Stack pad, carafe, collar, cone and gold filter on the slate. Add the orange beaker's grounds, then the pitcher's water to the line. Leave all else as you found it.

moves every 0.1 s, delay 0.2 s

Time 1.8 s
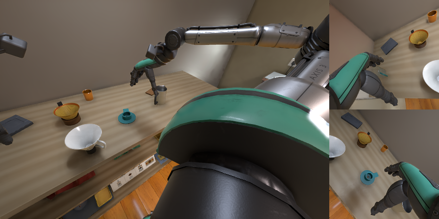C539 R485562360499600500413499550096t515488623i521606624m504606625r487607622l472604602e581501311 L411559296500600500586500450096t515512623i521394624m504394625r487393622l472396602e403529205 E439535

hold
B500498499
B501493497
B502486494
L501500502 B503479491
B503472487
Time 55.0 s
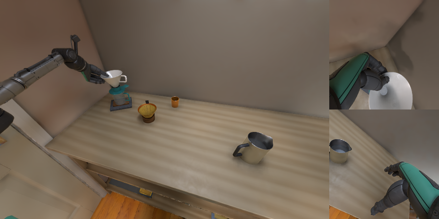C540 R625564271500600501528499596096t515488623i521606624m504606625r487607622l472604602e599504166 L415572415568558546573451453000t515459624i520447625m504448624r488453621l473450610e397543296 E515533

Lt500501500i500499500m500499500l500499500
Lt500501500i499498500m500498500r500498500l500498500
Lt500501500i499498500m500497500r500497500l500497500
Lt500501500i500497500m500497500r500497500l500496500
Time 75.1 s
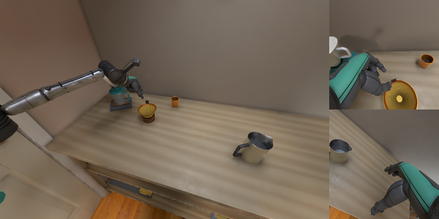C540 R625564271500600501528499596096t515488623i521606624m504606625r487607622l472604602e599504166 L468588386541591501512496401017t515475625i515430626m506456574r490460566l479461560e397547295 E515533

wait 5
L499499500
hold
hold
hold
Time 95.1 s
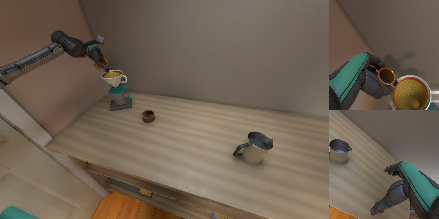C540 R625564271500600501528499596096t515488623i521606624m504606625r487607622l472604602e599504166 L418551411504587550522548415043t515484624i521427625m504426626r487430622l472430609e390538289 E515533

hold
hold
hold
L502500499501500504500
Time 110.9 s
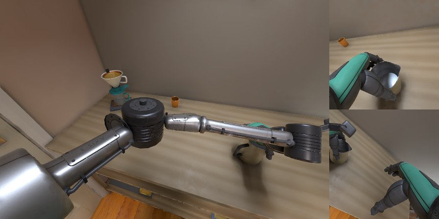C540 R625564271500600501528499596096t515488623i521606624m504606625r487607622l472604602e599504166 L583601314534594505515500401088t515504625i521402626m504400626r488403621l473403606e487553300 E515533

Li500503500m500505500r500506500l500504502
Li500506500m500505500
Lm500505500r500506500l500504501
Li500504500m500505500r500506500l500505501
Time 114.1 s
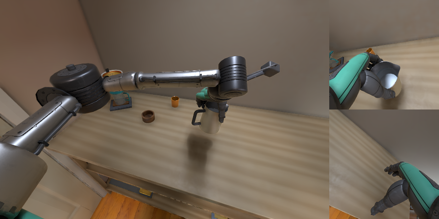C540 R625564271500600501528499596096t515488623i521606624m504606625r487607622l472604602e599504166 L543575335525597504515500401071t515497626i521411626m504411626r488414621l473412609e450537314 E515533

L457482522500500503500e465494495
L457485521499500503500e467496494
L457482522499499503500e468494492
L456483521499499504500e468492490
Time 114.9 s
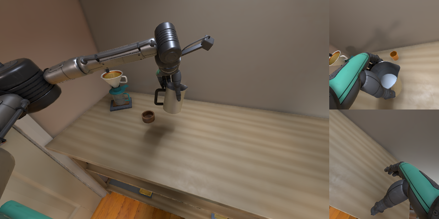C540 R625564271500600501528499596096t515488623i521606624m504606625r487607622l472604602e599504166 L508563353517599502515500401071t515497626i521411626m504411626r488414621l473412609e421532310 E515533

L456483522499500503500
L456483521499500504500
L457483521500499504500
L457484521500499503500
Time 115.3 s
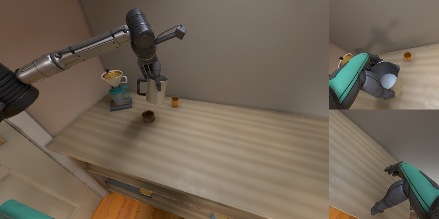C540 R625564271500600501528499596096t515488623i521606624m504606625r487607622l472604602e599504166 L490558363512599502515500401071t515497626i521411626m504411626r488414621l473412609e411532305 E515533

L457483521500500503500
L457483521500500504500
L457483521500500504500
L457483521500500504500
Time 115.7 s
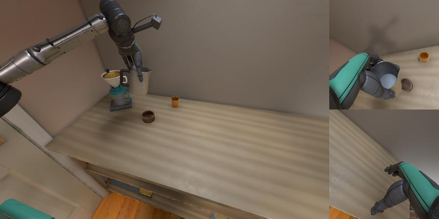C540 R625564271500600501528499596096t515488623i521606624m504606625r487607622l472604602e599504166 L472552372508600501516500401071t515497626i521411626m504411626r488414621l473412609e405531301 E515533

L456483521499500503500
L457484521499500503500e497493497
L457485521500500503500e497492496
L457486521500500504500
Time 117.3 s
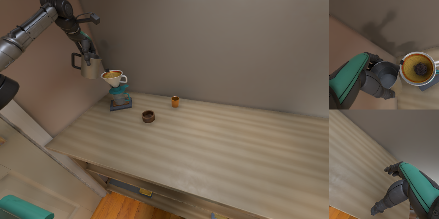C540 R625564271500600501528499596096t515488623i521606624m504606625r487607622l472604602e600504166 L409548404489599498516500401071t515497626i521411626m504411626r488414621l473412609e408528302 E515533

L501501501500500503500
L502499500500500503500e501496500
hold
hold
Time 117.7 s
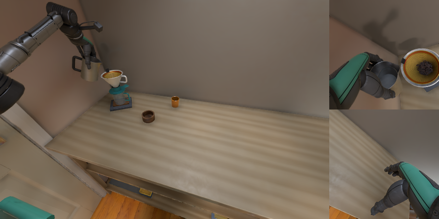C540 R625564271500600501528499596096t515488623i521606624m504606625r487607622l472604602e600504166 L408552406485599498516500401071t515497626i521411626m504411626r488414621l473412609e408529303 E515533

hold
hold
hold
L501497499
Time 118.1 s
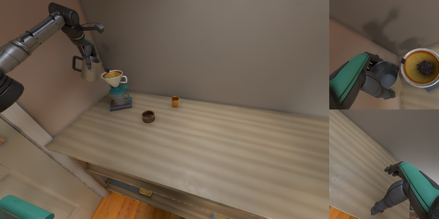C540 R625564271500600501528499596096t515488623i521606624m504606625r487607622l472604602e600504166 L408552406483599498516500401071t515497626i521411626m504411626r488414621l473412609e408528303 E515533

L501497498
hold
hold
hold
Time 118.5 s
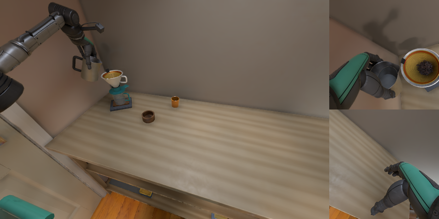C540 R625564271500600501528499596096t515488623i521606624m504606625r487607622l472604602e600504166 L408552406483599498516500401071t515497626i521411626m504411626r488414621l473412609e408528303 E515533

hold
Lt499477500m502511499
hold
hold
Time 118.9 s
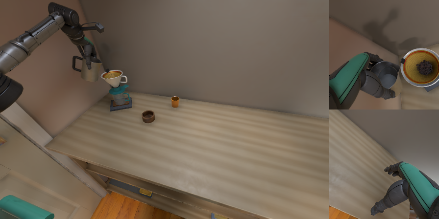C540 R625564271500600501528499596096t515488623i521606624m504606625r487607622l472604602e600504166 L408552406483599498516500401071t515497626i521411626m504411626r488414621l473412609e408528303 E515533

L501497499
hold
hold
hold
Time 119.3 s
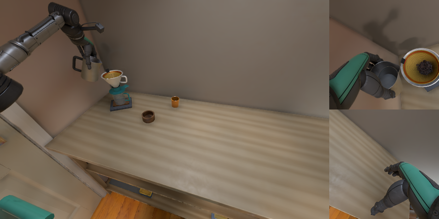C540 R625564271500600501528499596096t515488623i521606624m504606625r487607622l472604602e600504166 L408552406483599498516500401071t515497626i521411626m505411626r488414621l473412609e408528303 E515533

hold
hold
hold
hold
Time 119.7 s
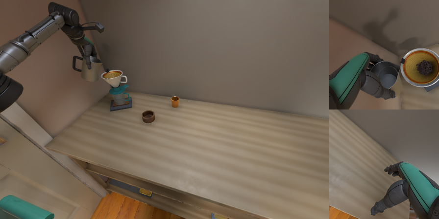C540 R625564271500600501528499596096t515488623i521606624m504606625r487607622l472604602e600504166 L408551406483599498516500401071t515497626i521411626m505411626r488414621l473412609e408528303 E515533

hold
L506496500499500506500
L511494501498500512500
L517493502497501517500
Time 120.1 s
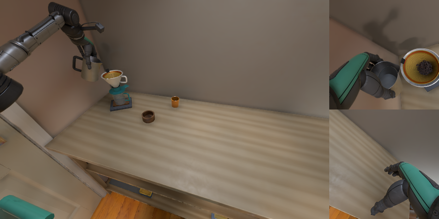C540 R625564271500600501528499596096t515488623i521606624m504606625r487607622l472604602e600504166 L408551406483599498516500401071t515497626i521411626m505411626r488414621l473412609e408528303 E515533

L517495502497501519500
L513497501497500518500
L507499500498500516500
L503500500499500511500
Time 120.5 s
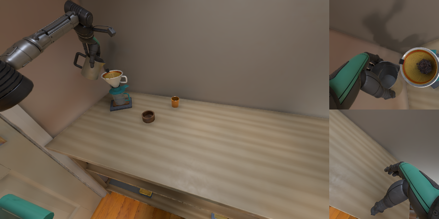C540 R625564271500600501528499596096t515488623i521606624m504606625r487607622l472604602e600504166 L413550407464593495515500401071t515497626i522411626m505411626r488414621l473412609e414527306 E515533

L501500499499501508500
L501499499500501505500
L501499499500500504500
L501499499499500504500
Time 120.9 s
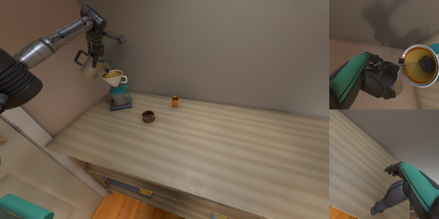C540 R625564271500600501528499596096t515488623i521606624m504606625r487607622l472604602e600504166 L414550407449586493514501401071t516497626i522411626m505411626r488414621l473412609e417527307 E515533

L501499499499500504500
L501499499499500503500
L501499499500500503500
L500499499500500504500
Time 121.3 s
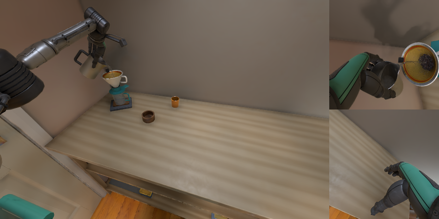C540 R625564271500600501528499596096t515488623i521606624m504606625r487607622l472604602e600504166 L414551407444583493514501401071t516497626i522411626m505411626r488414621l473412609e418527308 E515533

L500499499500500504500
L500499500499500503500
L501499500499500503500
L501499499499500503500
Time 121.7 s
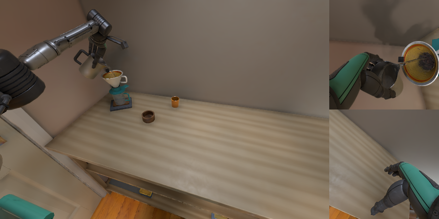C540 R625564271500600501528499596096t515488623i521606624m504606625r487607622l472604602e600504166 L414551407441580493514501401071t516497626i522411626m505411626r488414621l473412609e418527308 E515533

L501499499500500504500
L501499499500500504500
L501499499500500503500
L501499499499500503500
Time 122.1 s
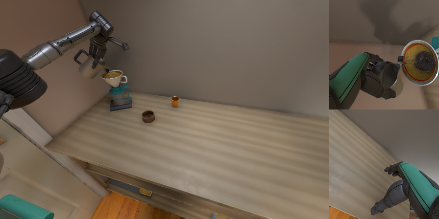C540 R625564271500600501528499596096t515488623i521606624m504606625r487607622l472604602e600504166 L413551407438578492514501401071t516497626i522411626m505411626r488414621l473412609e419528308 E515533

L500499499499500503500
L500499499499500503500
L500499499500500503500
L501498500500500503500
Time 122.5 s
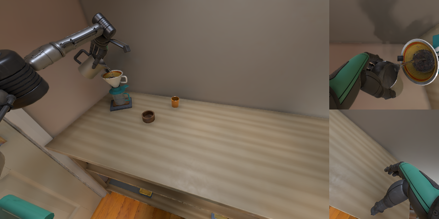C540 R625564271500600501528499596096t515488623i521606624m504606625r487607622l472604602e600504166 L414552407435576491514501401071t516497626i522411626m505411626r488414621l473412609e420528308 E515533

L501498500500500503500
L502499499499500503500
L502499499499500503500
L502499499499500503500
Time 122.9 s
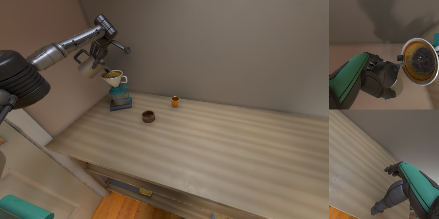C540 R625564271500600501528499596096t515488623i521606624m504606625r487607622l472604602e600504166 L413552407433573491514501401071t516497626i522411626m505411626r488414621l473412609e420528309 E515533

L501499500500500503500
L501499500500500503500
L502499500500500503500
hold
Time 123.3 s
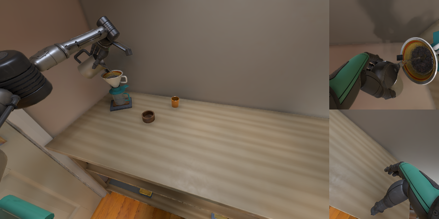C540 R625564271500600501528499596096t515488623i521606624m504606625r487607622l472604602e600504166 L414552407430571490514500401071t516497626i522411626m505411626r488414621l473412609e421528309 E515533

L502499499499500502500
L501498499499500503500
hold
L501498499500500502500
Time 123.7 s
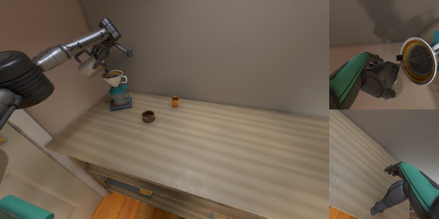C540 R625564271500600501528499596096t515488623i521606624m504606625r487607622l472604602e600504166 L414552407428569490514500401071t516497626i522411626m505411626r488414621l473412609e422528309 E515533

L501499499500500502500
L501499499500500503500
hold
L502498500500500502500
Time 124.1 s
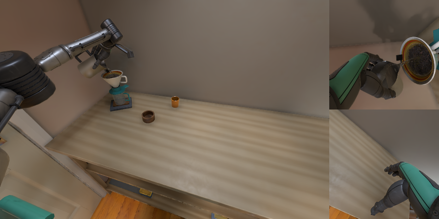C540 R625564271500600501528499596096t515488623i521606624m504606625r487607622l472604602e600504166 L414552407426567490514500401071t516497626i522411626m505411626r488414621l473412609e422529310 E515533

L502498500500500502500
L501499499499500502500
L501499499499500502500
L501499499500500502500
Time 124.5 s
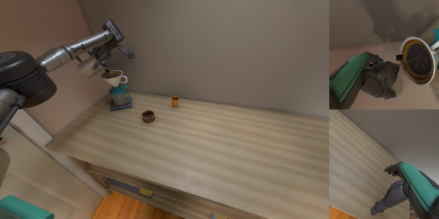C540 R625564271500600501528499596096t515488623i521606624m504606625r487607622l472604602e600504166 L415552407425565490514501401071t516497626i522411626m505411626r488414621l473412609e423529310 E515533

L501498500500500502500
L501498499500500502500
L501498500500500502500
L501499499500500502500
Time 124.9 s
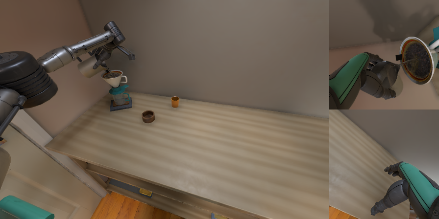C540 R625564271500600501528499596096t515488623i521606624m504606625r487607622l472604602e600504166 L415552407423563489514500401071t516497626i522411626m505411626r488414621l473412609e424529310 E515533

L501499499499500502500t497478500i499520499m499511499
L501499499499500502500
hold
L501498500500500502500
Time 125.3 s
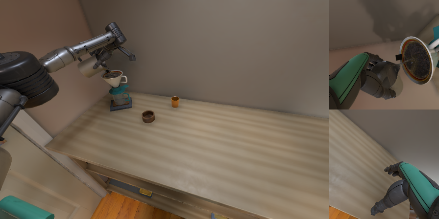C540 R625564271500600501528499596096t515488623i521606624m504606625r487607622l472604602e600504166 L415552407422562489514500401071t516497626i522411626m505411626r488414621l473412609e424529310 E515533

hold
hold
L500499499500500501500
L501499499500500502500
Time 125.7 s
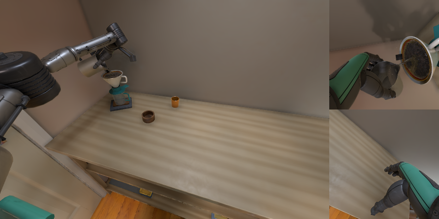C540 R625564271500600501528499596096t515488623i521606624m504606625r487607622l472604602e600504166 L415552407421560489514500401071t516498626i522412626m504411626r488414621l473412609e425529311 E515533

hold
hold
L501499499500500501500
hold
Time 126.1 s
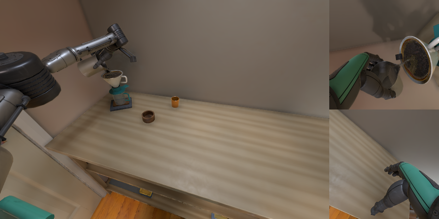C540 R625564271500600501528499596096t515488623i521606624m504606625r487607622l472604602e600504166 L415552407420559489514500401071t516498626i522412626m504411626r488414621l473412609e425529311 E515533

L500499500500500502500
hold
hold
L500498499500500498500
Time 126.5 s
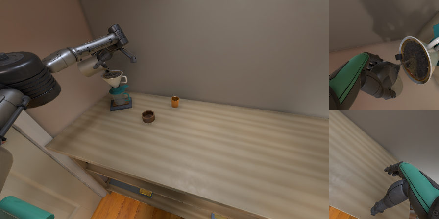C540 R625564271500600501528499596096t515488623i521606624m504606625r487607622l472604602e600504166 L415552407419558489514501401071t516498626i522412626m504411626r488414621l473412609e425529311 E515533

L498498498501500494500
L495497498502500488500e488494494
L493495498503500484500
L495493498503500482500
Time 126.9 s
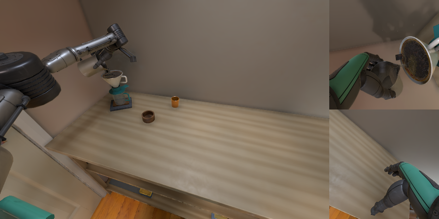C540 R625564271500600501528499596096t515488623i521606624m504606625r487607622l472604602e599504166 L415552407421561489514501401071t516498626i522412626m504411626r488414621l473412609e424529310 E515533

L497494499503500483500
L499496499502500490500
L500497500501500496500
hold
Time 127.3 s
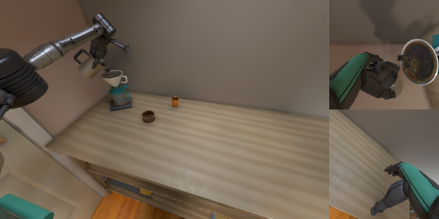C540 R625564271500600501528499596096t515488623i521606624m504606625r487607622l472604602e600504166 L414551407438578492514501401071t515498626i522412626m504411626r488414621l473412609e419527308 E515533

hold
hold
hold
L500499499
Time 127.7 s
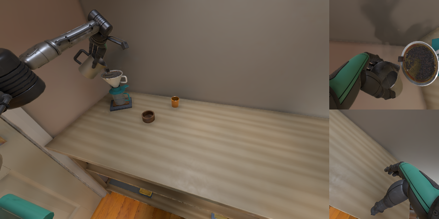C540 R625564271500600501528499596096t515488623i521606624m504606625r487607622l472604602e599504166 L414551407441580492514501401071t515498626i522412626m504411626r488414621l473412609e418527308 E515533

hold
hold
hold
hold
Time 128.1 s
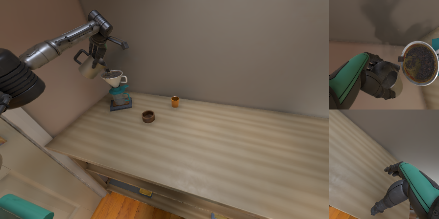C540 R625564271500600501528499596096t515488623i521606624m504606625r487607622l472604602e599504166 L414551407441580492514501401071t515498626i522412626m504411626r488414621l473412609e418527308 E515533

hold
hold
hold
Lt497477500i498519499m501510499
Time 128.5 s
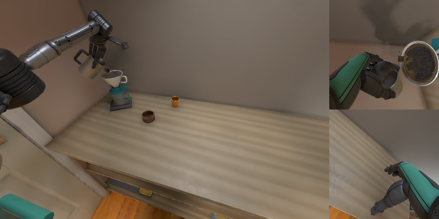C540 R625564271500600501528499596096t515488623i521606624m504606625r487607622l472604602e599504166 L414551407441580492514501401071t515498626i522412626m504411626r488414621l473412609e418527308 E515533

hold
hold
hold
hold
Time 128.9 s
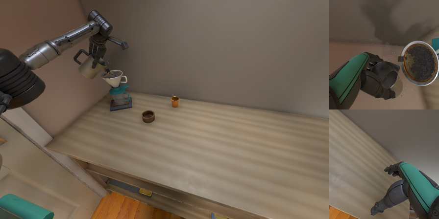C540 R625564271500600501528499596096t515488623i521606624m504606625r487607622l472604602e599504166 L414551407441580492514501401072t515498626i521412626m505411626r488414621l473412609e418527308 E515533

hold
hold
hold
hold
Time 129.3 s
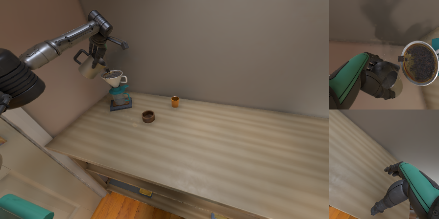C540 R625564271500600501528499596096t515488623i521606624m504606625r487607622l472604602e599504166 L414551407441580492514501401072t515498626i521412626m505411626r488414621l473412609e418527308 E515533

hold
hold
hold
hold
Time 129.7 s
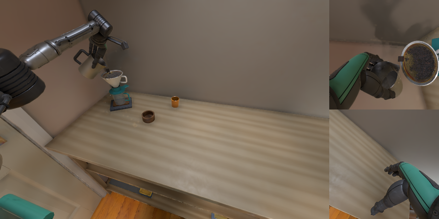C540 R625564271500600501528499596096t515488623i521606624m504606625r487607622l472604602e599504166 L414551407441580492514501401072t515498626i521412626m505411626r488414621l473412609e418527308 E515533

hold
Lt501470499i499518499m500510498
Lt502469498r500502500l500502500
hold
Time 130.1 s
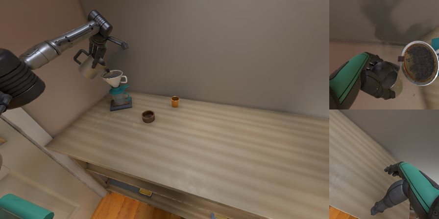C540 R625564271500600501528499596096t515488623i521606624m504606625r487607622l472604602e599504166 L414551407441580492514501401072t515498626i521412626m505411626r488414621l473412609e418527308 E515533

hold
hold
hold
hold
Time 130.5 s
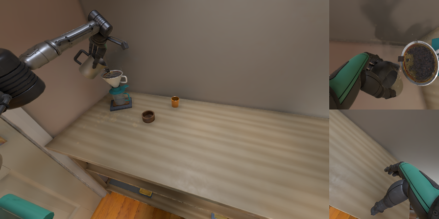C540 R625564271500600501528499596096t515488623i521606624m504606625r487607622l472604602e599504166 L414551407441580492514501401071t517496626i521411626m504410626r488416621l473414609e418527308 E515533

hold
hold
Lt498471498
hold
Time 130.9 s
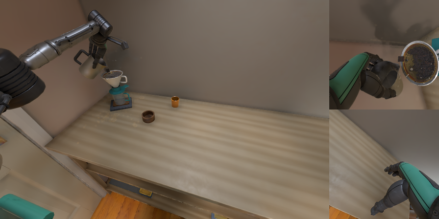C540 R625564271500600501528499596096t515488623i521606624m504606625r487607622l472604602e599504166 L414551407441580492514501401071t517496626i521411626m504410626r488416621l473414609e418527308 E515533

hold
hold
hold
hold
